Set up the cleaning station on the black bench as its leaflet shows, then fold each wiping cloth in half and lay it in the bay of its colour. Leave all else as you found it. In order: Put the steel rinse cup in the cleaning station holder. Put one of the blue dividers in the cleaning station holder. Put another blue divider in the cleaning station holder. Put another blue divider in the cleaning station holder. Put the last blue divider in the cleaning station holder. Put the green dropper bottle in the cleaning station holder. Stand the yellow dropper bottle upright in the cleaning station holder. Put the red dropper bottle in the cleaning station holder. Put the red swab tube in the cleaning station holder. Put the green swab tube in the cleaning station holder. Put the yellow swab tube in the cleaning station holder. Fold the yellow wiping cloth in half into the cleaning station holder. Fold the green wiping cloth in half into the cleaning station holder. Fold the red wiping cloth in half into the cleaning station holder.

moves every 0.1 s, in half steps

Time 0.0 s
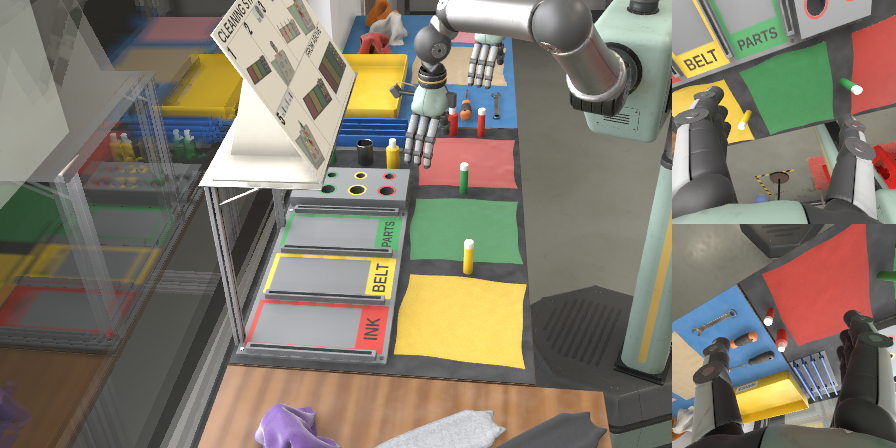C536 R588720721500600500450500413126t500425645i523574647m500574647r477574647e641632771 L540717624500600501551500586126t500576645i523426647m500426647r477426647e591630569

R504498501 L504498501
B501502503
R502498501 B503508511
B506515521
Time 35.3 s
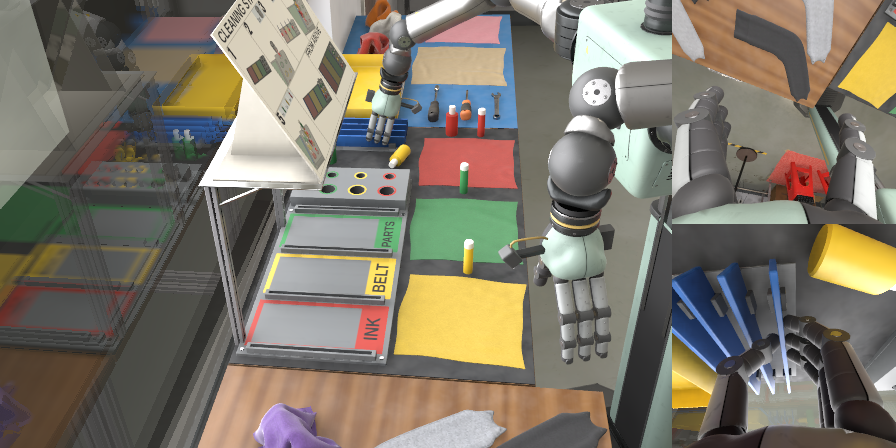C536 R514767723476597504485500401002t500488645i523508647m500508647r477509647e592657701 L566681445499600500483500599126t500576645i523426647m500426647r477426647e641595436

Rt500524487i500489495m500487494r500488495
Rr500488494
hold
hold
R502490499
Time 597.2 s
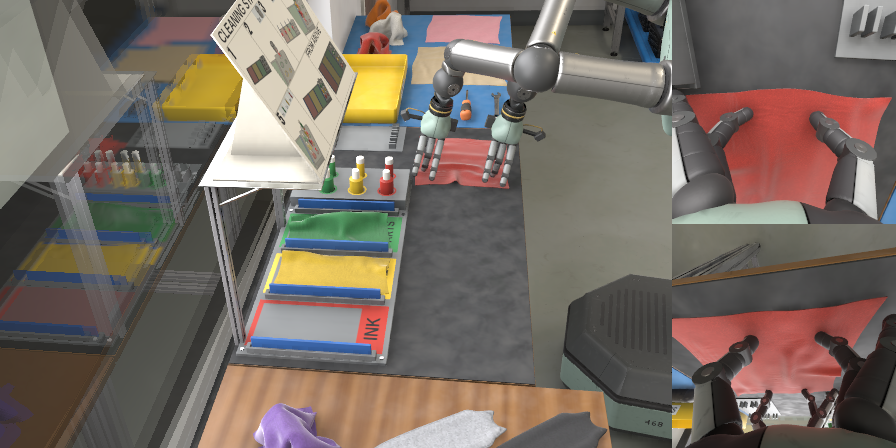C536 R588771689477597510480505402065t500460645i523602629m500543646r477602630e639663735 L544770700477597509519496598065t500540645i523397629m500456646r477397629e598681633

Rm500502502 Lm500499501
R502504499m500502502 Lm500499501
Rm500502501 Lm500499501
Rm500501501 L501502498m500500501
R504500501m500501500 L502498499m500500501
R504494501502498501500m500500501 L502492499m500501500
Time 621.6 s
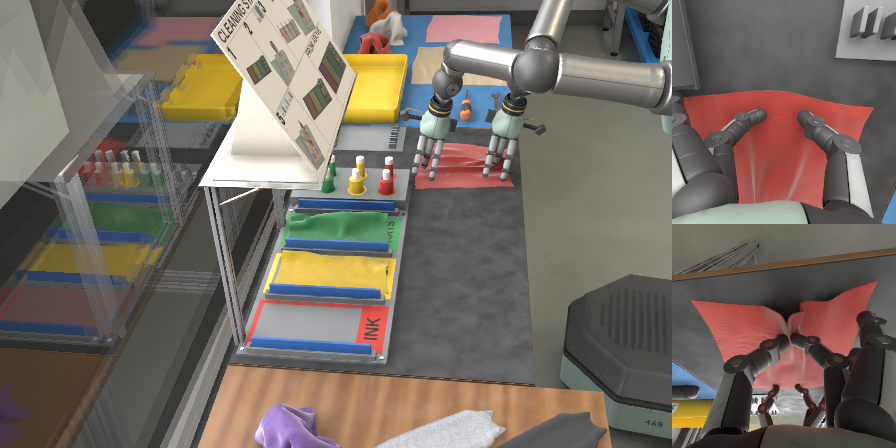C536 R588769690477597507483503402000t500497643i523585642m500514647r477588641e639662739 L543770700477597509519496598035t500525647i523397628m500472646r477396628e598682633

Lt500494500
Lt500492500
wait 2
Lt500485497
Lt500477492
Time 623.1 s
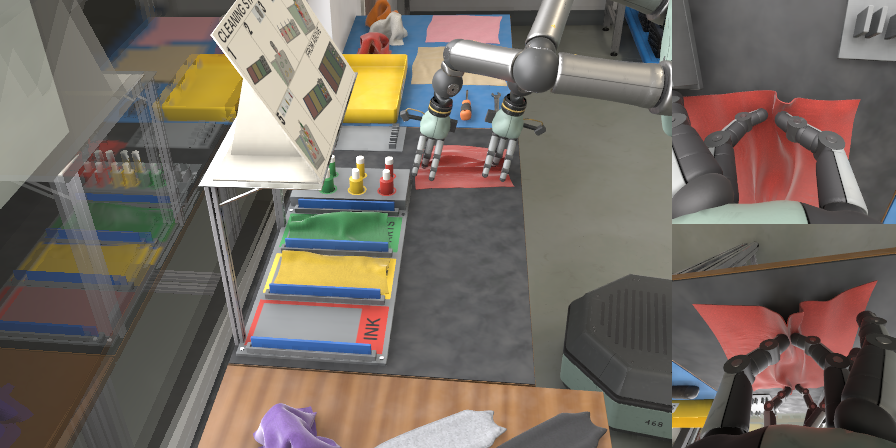C536 R588769690477597507483503402000t500497643i523585642m500514647r477588641e639662739 L543770699477597507519497598009t500499639i523397628m500472646r477396628e598681634

L502478499499500502500
L502474501498500501500
L504482501
hold
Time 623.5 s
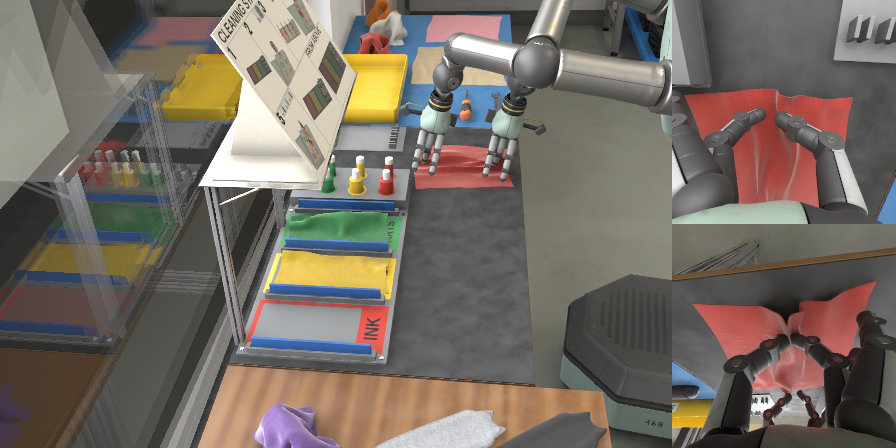C536 R588768690477597507483503402000t500497643i523585642m500514647r477588641e639662739 L543766699477597506519498598010t500499639i523397628m500471647r477396628e599679634

hold
hold
hold
L502494499t500506502i500501501m500507500r500501501
L502490499498500501500t500526506m500506500
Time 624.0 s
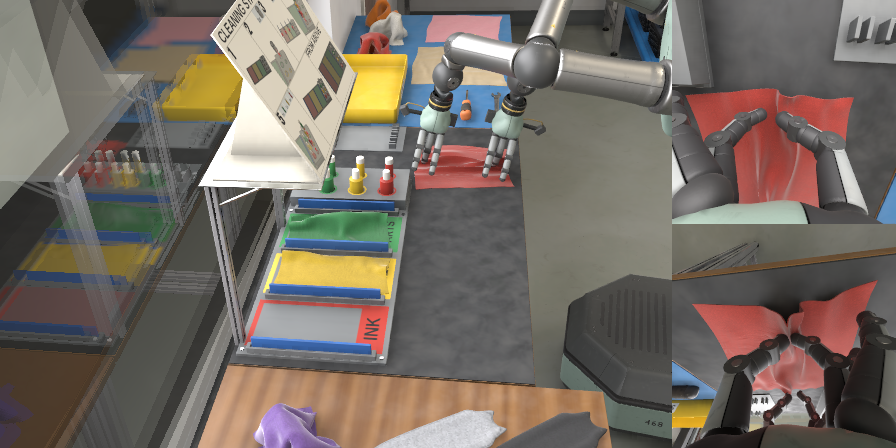C536 R588769690477597507483503402000t500497643i523585642m500514647r477588641e639662739 L543765699477597506519498598010t500502640i523397628m500474647r477397628e599679634

Lt500528505m500501500
Lt500525503m500496500
L502498501t500515501
Lm500497500
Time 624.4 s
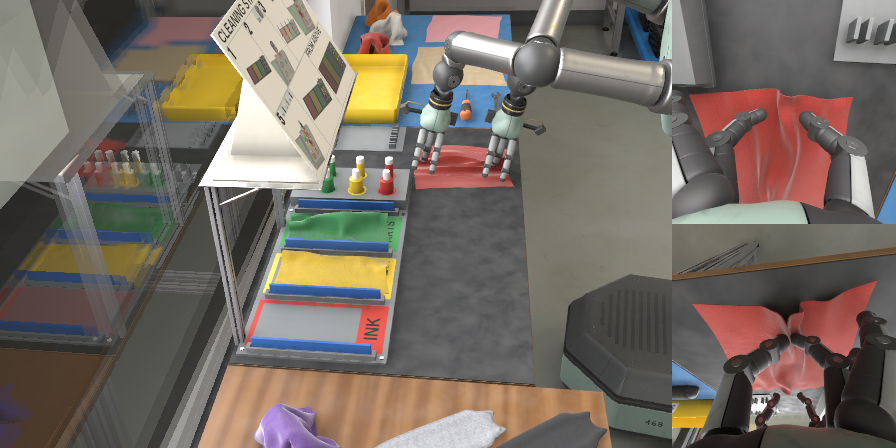C536 R588769690477597507483503402000t500497643i523585642m500514647r477588641e639662739 L543765699476597505519499598038t500528645i523397629m500472647r477397629e599678635

hold
hold
hold
L502502499
L501508496502500501500
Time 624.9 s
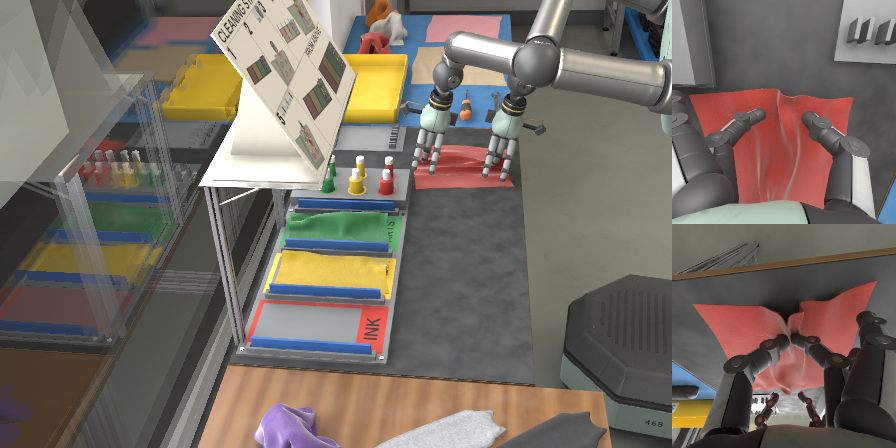C536 R588769690477597507483503402000t500497643i523585642m500514647r477588641e639662739 L543766699476597505519499598041t500530645i523397629m500471647r477397629e599678635

L501512496504500499500
R502498501 L501512496
L501512496
L501510496502502501500
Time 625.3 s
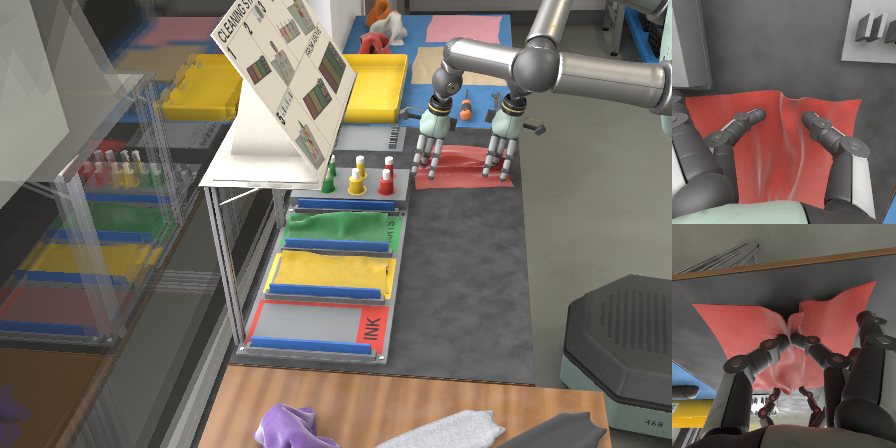C536 R588769690477597507483503402000t500497643i523585642m500514647r477588641e639662739 L543769698477597507519497598041t500530645i523397629m500471647r477397629e598680633

L503506497
L502500499
hold
hold
hold
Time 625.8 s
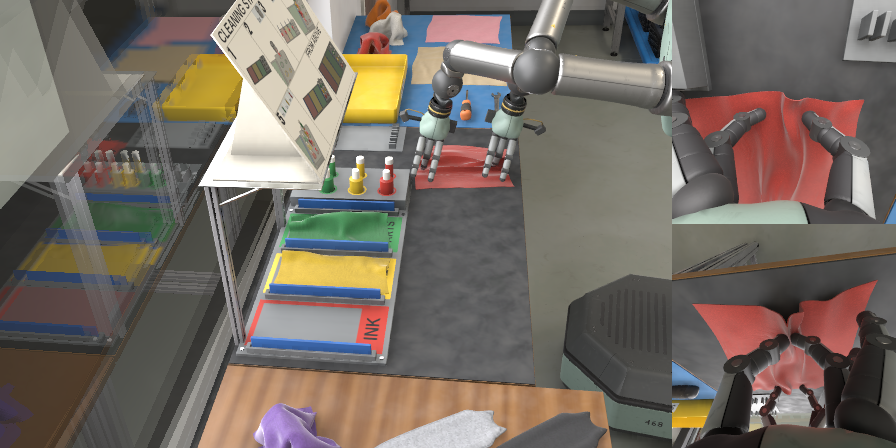C536 R588769690477597507483503402000t500497643i523585642m500514647r477588641e639662739 L543769697477597508519496598041t500530645i523397629m500471647r477397629e598681631

L504500501
hold
L502502501
L502502501
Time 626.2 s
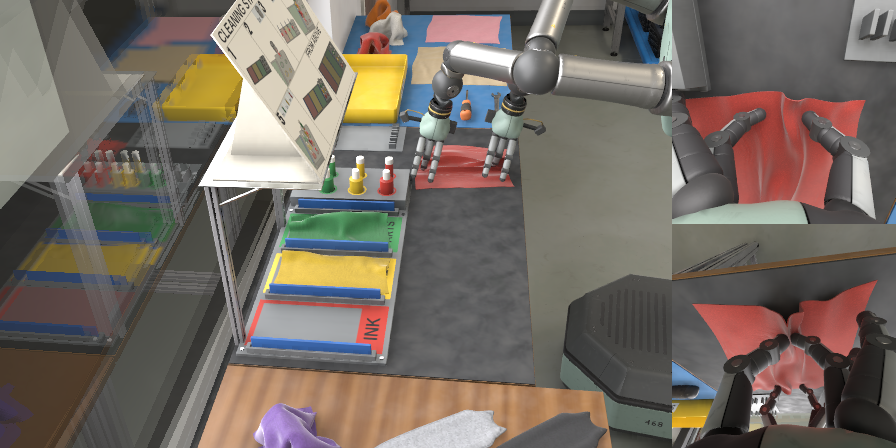C536 R588769690477597507483503402000t500497643i523585642m500514647r477588641e639662739 L543770697477597508519496598041t500530645i523397629m500471646r477397629e598681631

L504502501
L504502501
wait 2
L503502503t500497500m500503500
L503502505t500493500m500507500
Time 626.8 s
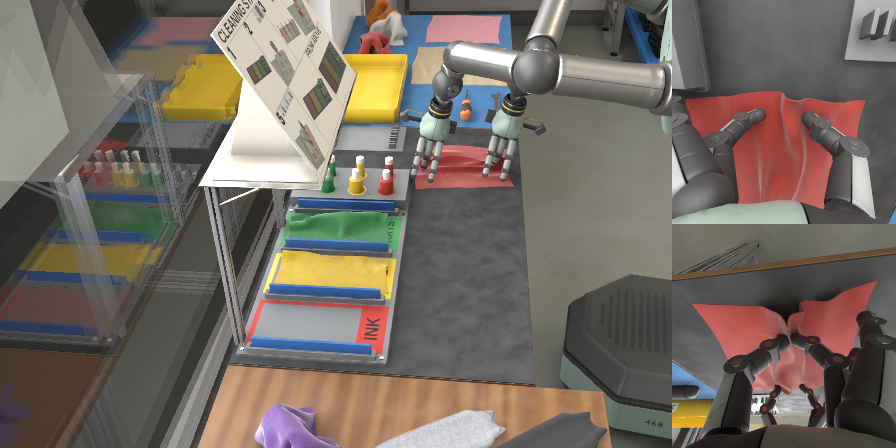C536 R588769690477597507483503402000t500497643i523585642m500514647r477588641e639662739 L543770697476597508519497598040t500529645i523397629m500471646r477397629e598681632

L505502506t500495500m500510500
L504502507t500495500m500505500
L505502510t500495500m500505500
L506504508m500505500
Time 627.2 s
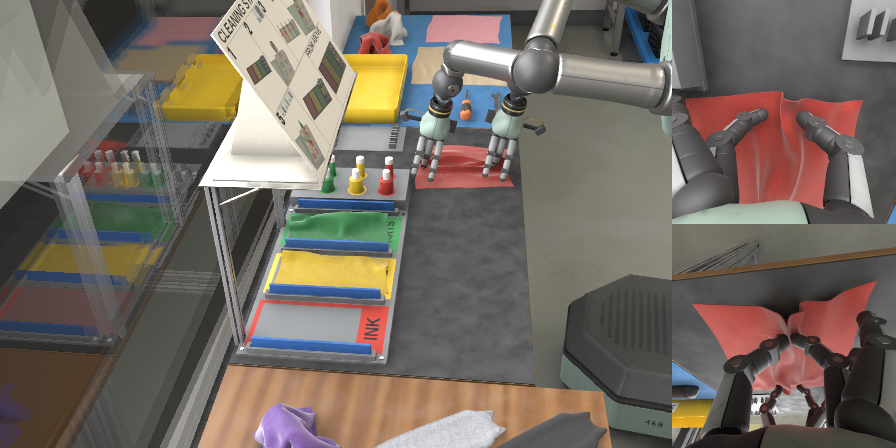C536 R588769690477597507483503402000t500497643i523585642m500514647r477588641e639662739 L543770698476597508519497598032t500523645i523397629m500474647r477397629e598681633

L506504508
L506504508502500499500
L505504510
L505504510
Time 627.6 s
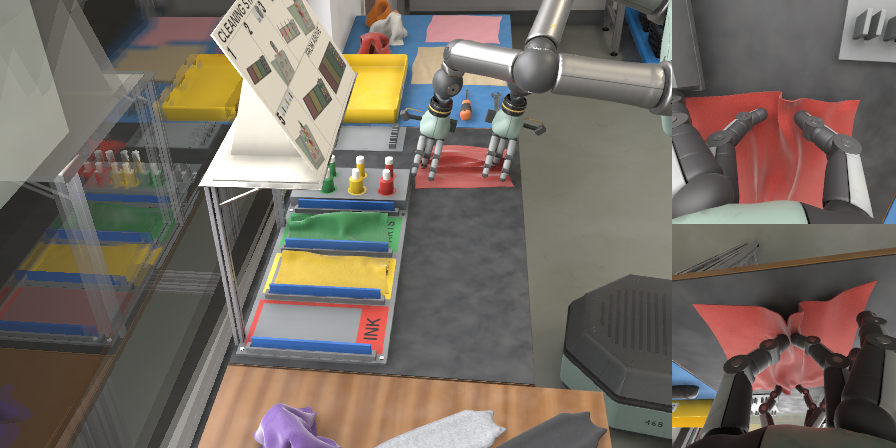C536 R588769690477597507483503402000t500497643i523585642m500514647r477588641e639662739 L543770699477597508519497598030t500521645i523397629m500473647r477397629e598681633

Lm500507499
Lt500499500m500505499
Lt500495499i500503503m500510497r500503503
Lt500492498i500506505m500515496r500506505
